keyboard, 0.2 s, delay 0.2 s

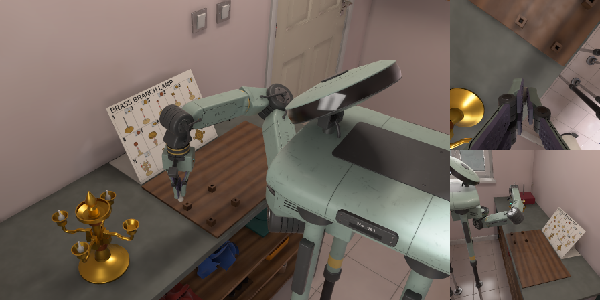R -117 889 1004, 0 100 0, 99 0 -13, 4. Base. Camera 1903, 1 59 81, 100 -2 0

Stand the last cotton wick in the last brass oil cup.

> a37 r15 s37 x4
